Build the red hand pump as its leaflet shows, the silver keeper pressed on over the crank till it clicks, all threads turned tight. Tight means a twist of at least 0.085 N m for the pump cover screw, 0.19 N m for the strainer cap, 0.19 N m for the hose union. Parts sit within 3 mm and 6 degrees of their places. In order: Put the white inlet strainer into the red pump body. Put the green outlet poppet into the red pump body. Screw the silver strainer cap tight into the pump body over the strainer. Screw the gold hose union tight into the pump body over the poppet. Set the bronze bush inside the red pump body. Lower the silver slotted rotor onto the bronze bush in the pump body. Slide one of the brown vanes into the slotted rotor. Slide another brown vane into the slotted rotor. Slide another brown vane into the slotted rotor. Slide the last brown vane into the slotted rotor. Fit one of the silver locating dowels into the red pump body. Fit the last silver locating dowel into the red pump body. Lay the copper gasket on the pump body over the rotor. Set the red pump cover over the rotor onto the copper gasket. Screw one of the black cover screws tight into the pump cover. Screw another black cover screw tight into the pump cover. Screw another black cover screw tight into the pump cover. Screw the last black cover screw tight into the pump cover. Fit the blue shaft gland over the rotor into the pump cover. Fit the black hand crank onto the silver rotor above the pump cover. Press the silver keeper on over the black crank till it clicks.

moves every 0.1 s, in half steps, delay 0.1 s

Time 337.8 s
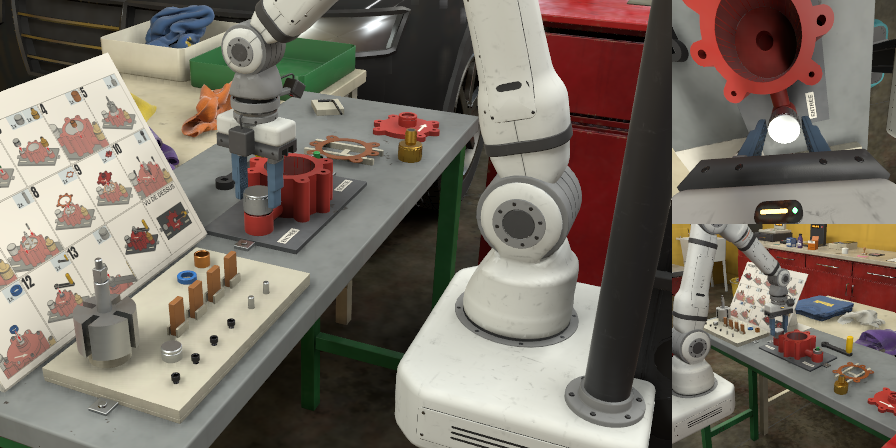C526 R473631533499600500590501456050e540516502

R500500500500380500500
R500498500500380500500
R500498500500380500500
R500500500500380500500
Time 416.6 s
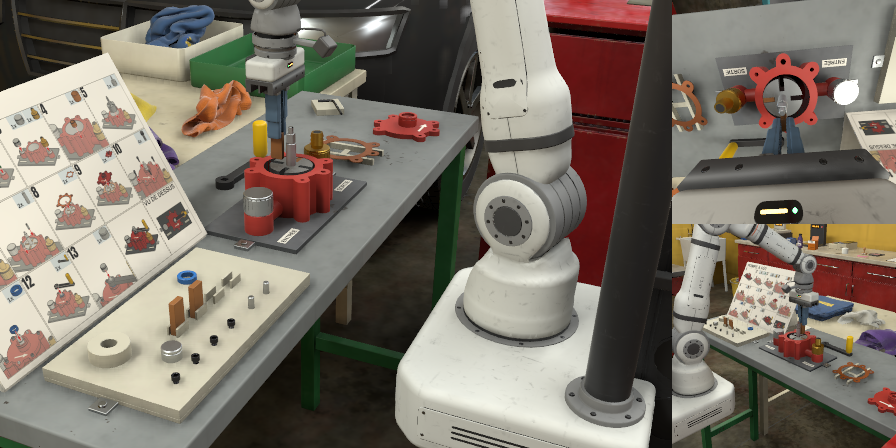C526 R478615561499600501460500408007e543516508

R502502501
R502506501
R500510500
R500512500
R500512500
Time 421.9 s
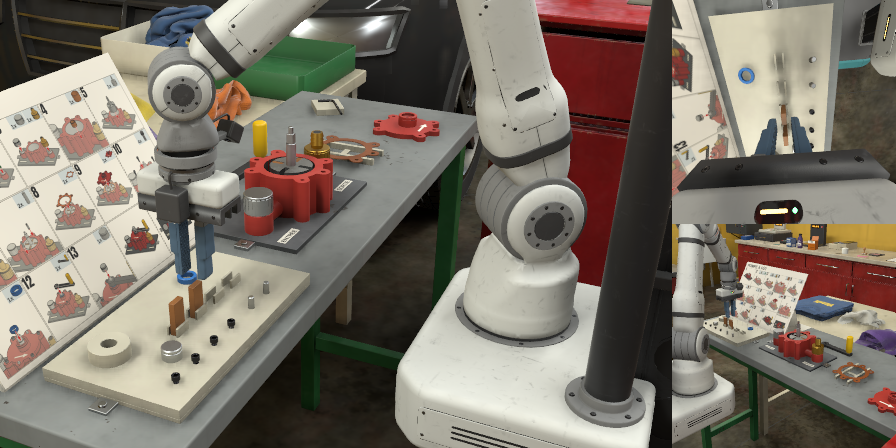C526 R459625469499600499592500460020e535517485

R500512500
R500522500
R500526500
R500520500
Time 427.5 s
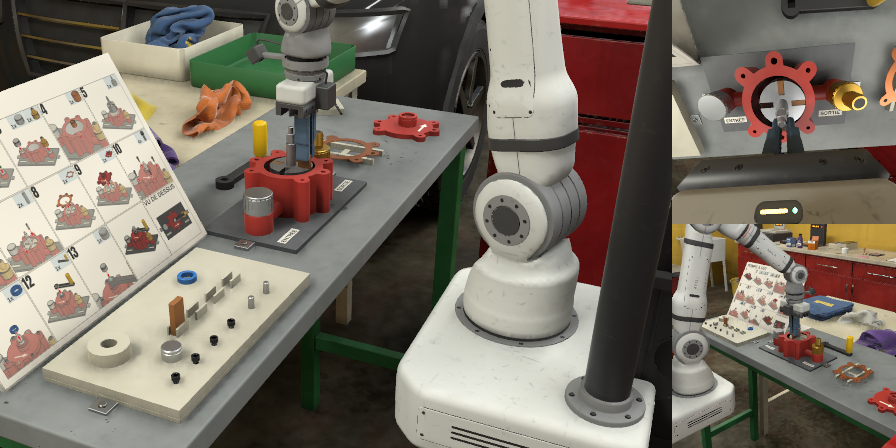C526 R490623556499600500540500592007e549514504

R500512500
R500512500
R500510500
hold
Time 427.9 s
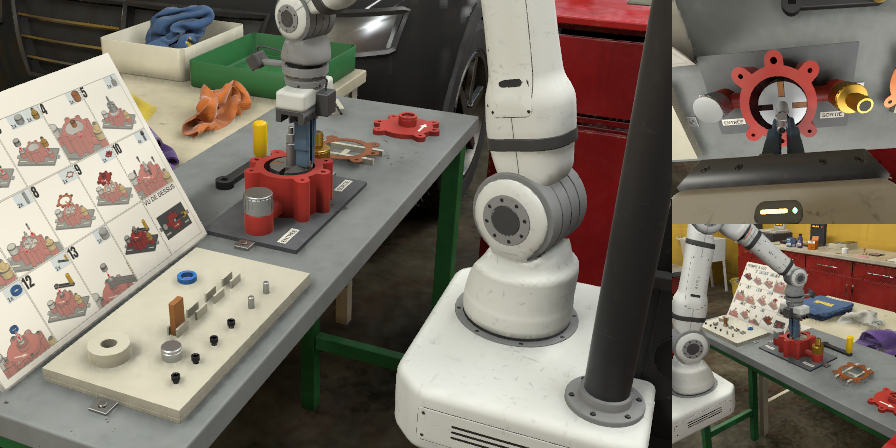C526 R490625556499600500540500592007e548515505

R500502500
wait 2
R500500500500500500510
R500500500500500500506
hold
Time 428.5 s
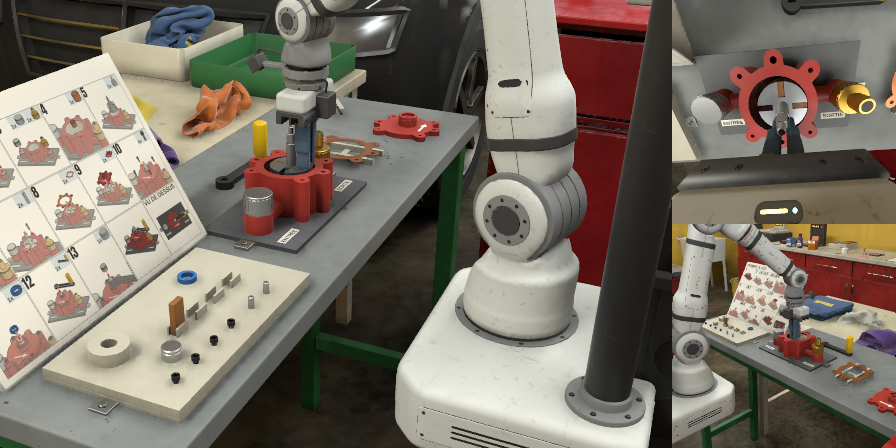C526 R490626556499600500540500592007e547515506

hold
hold
hold
R498474496500508500507
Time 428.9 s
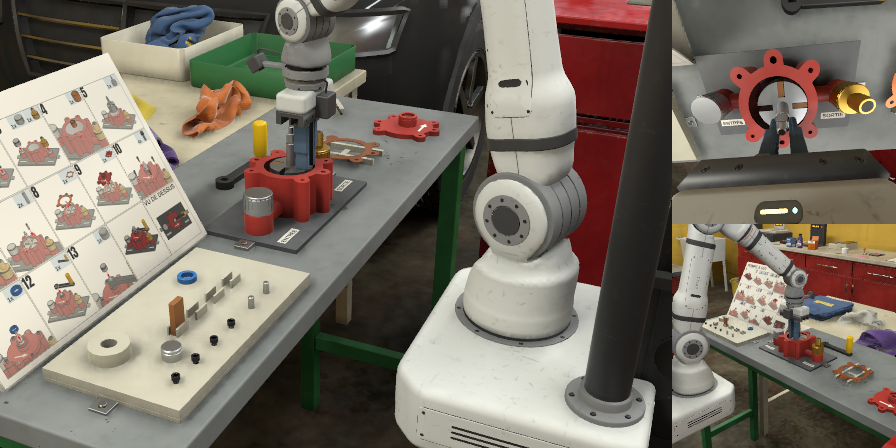C526 R490626556499600500540500592013e547515506

R496448488500518500500
R487432461500530500500
R477438431500540500500
R464456402500548500500
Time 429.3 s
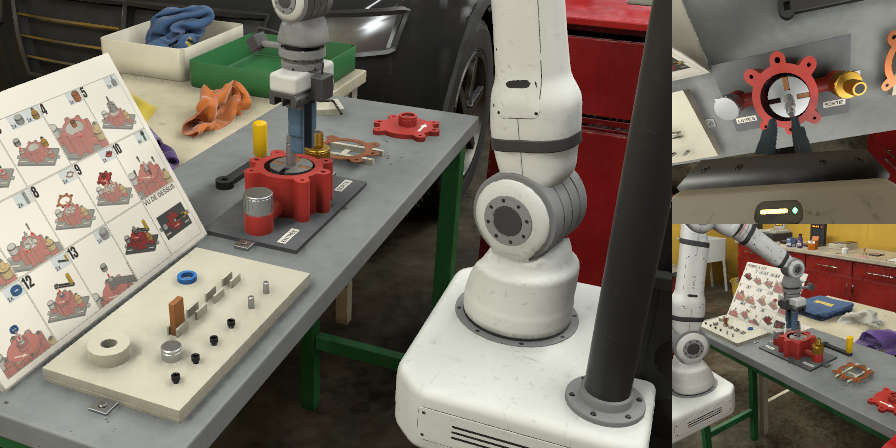C526 R488616551499600500553500585020e551514501

R459478385500552500500
R455496375497554501500
R453508374497556501500
R455516375497556501500
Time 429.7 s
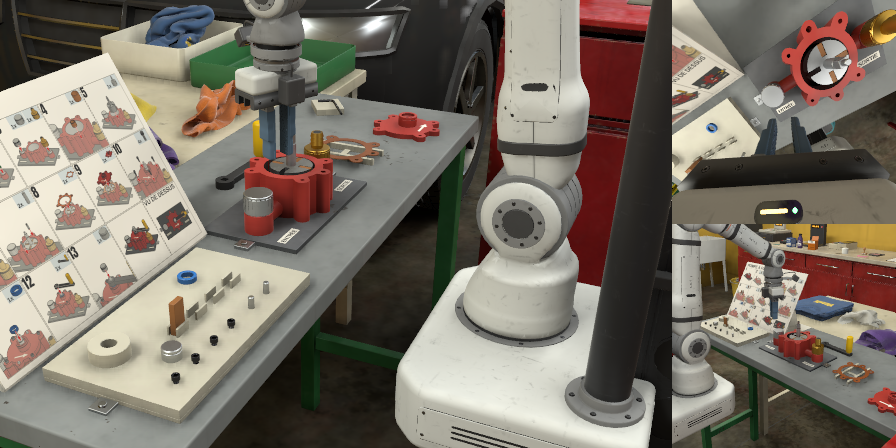C526 R480612528499600500580501560020e556513495

R456522374497556501500
R456524374497556501500
R456526374497556501500
R455528375497556501500
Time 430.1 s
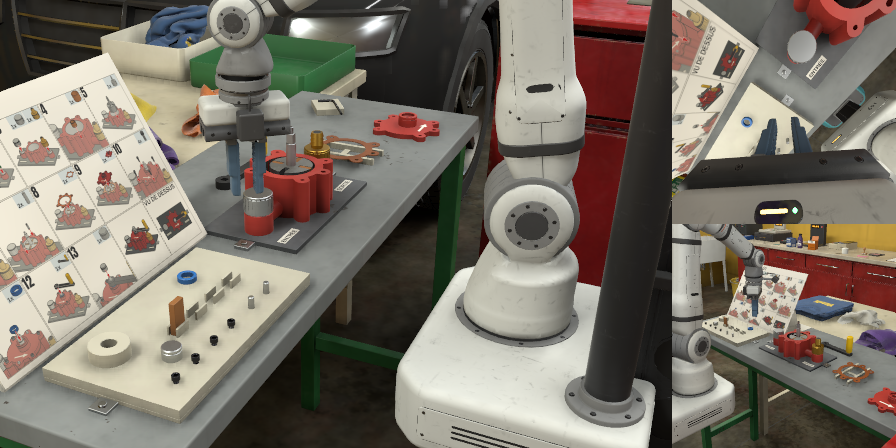C526 R471616503499600500597501525020e553513493

R455528375497556501500
R455528375499554502500
R456528378500554500500
R460526390497548501500
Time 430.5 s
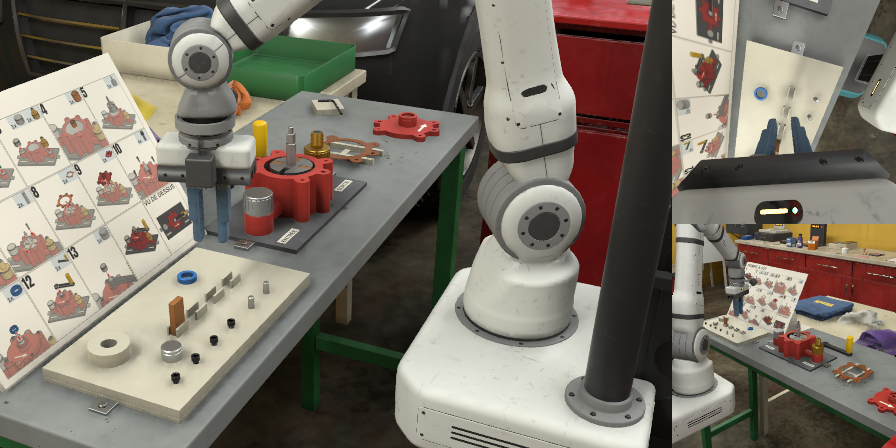C526 R462621478499600500599501487020e543515489

R465522408497540501500
R475518430497530501500
R483514452498520499500
R490510475
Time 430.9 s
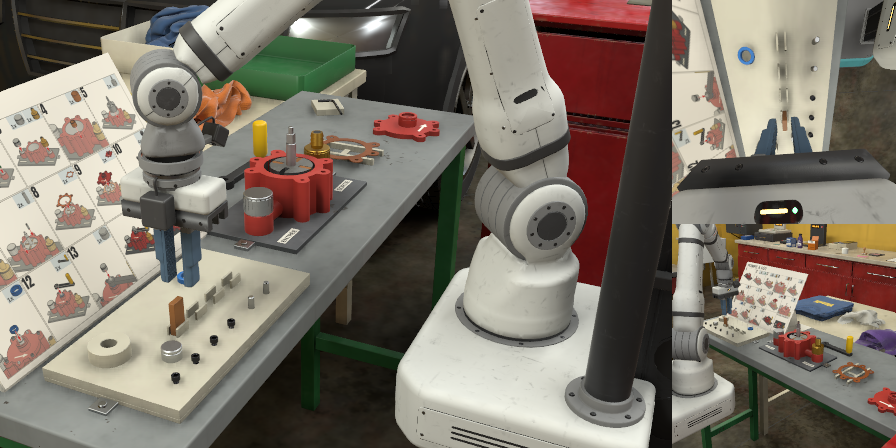C526 R456625461499600500592500462020e533518483

R496504491499502502500
hold
hold
hold
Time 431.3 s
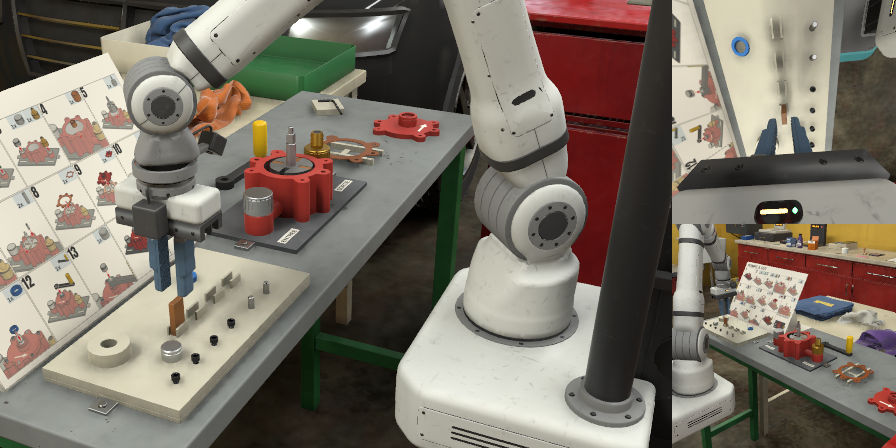C526 R455626459499600499592501460020e531519481

R500512500
R502522501
R502526501
R500522500
R500512500
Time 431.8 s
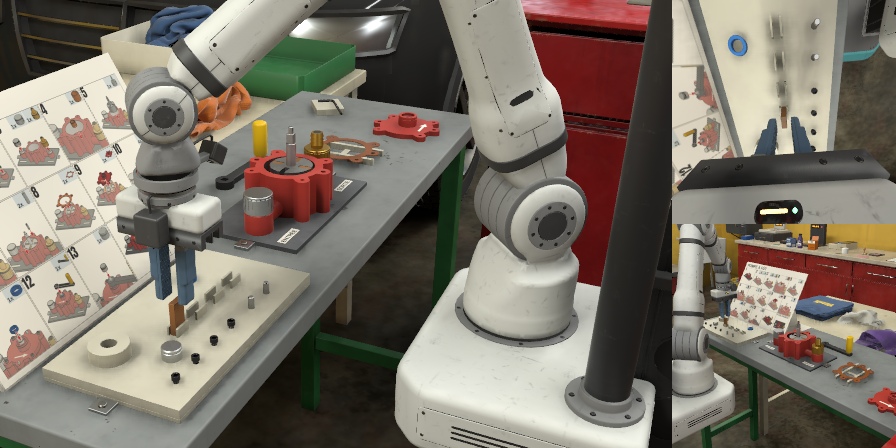C526 R455629459499600499592501460020e529519481

hold
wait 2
R500500500
R500500500500500500480
hold
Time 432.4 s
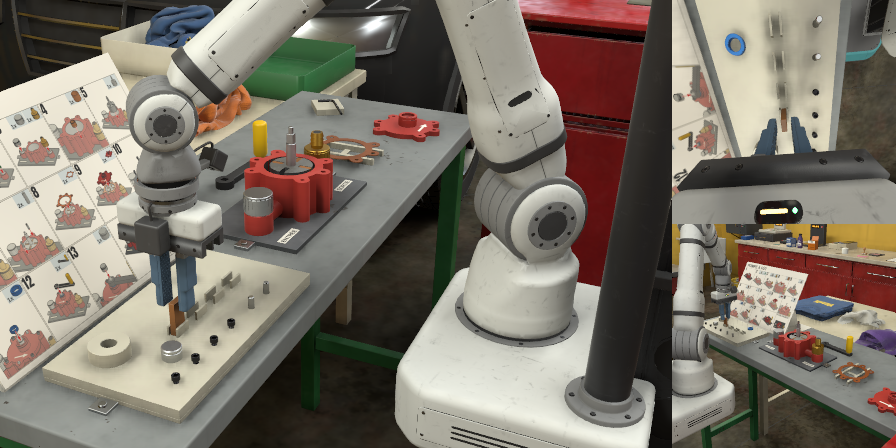C526 R455631459499600499592501460020e528519481

hold
hold
hold
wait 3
R500478500
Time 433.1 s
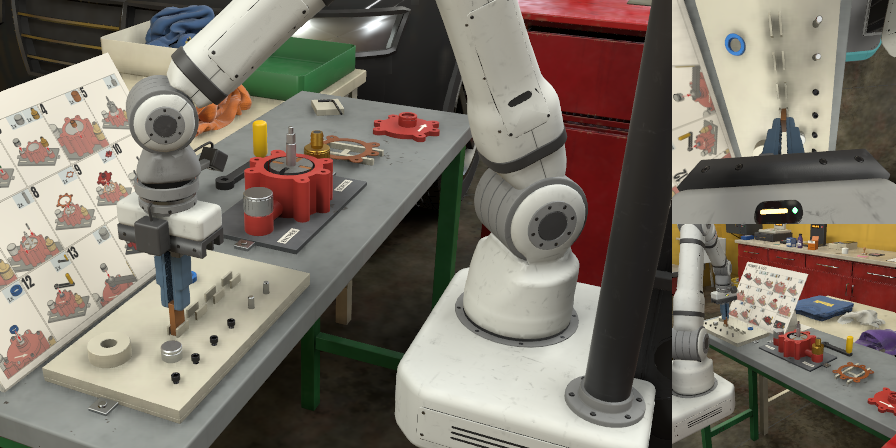C526 R455631459499600499592501460007e528519481

R503458507
R509448534
R519456568
R528462600
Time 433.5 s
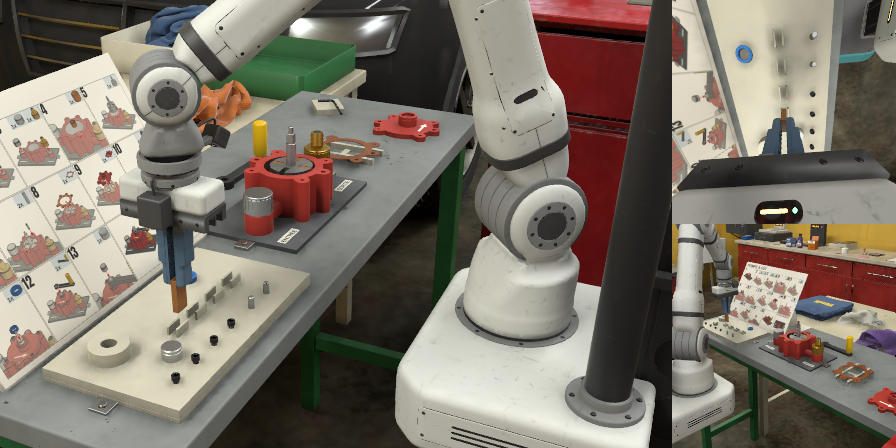C526 R456623463499600499592501460007e533518483

R533464617
R536468624
R536470628
R536472628
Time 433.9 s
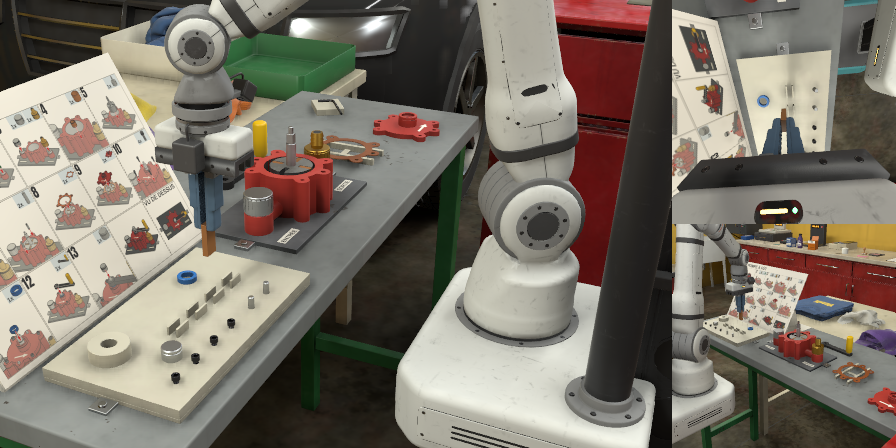C526 R463616486498600498592501460007e544514490

R537472629
R537474629
R536474631
R536476631
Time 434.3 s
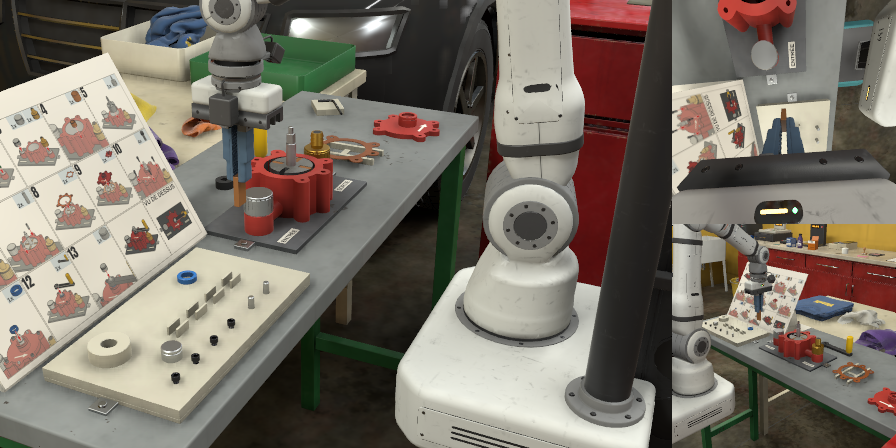C526 R470611512498600498592501460007e552513493

R536480631
R537486629
R535492625
R531508609
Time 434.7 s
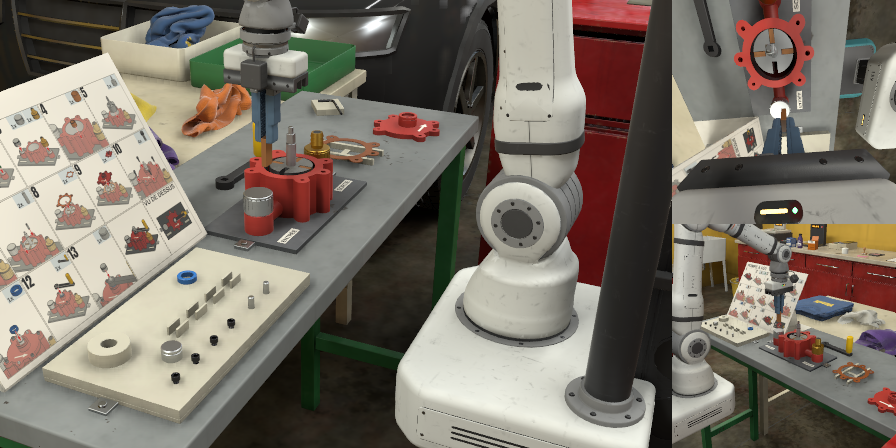C526 R477607538498600499592501460007e553513497

R524526586
R513540551
R507542523
R501530506
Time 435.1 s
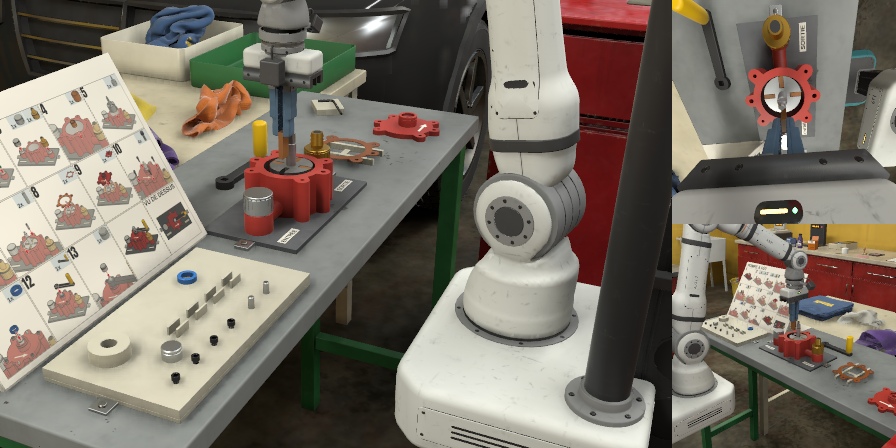C526 R482612553499600499592501460007e549514502

hold
hold
hold
R500502500
R500506500
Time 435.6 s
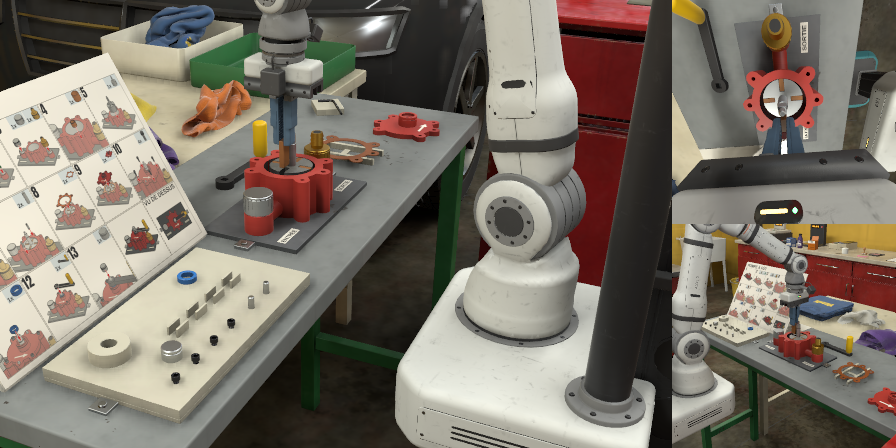C526 R482615553499600500592501460007e548514503

R500512500
R500512500
R500512500
R500512500
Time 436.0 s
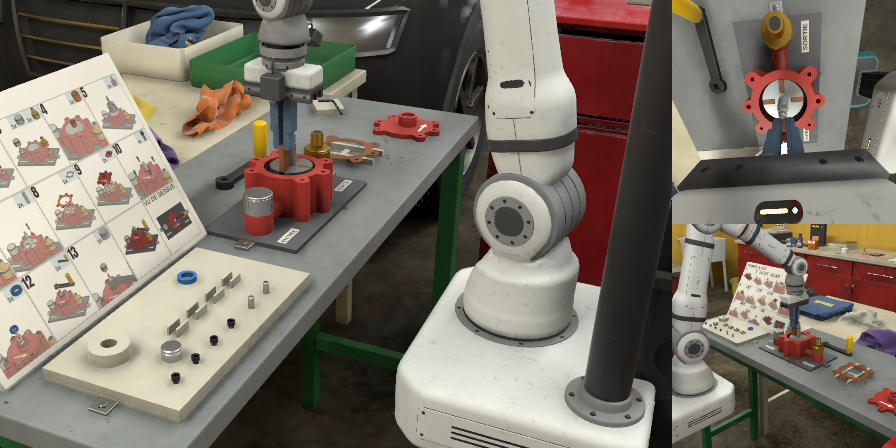C526 R481617553499600500592501460007e547515504

R500512500
R500512500
R500510500
R500512500
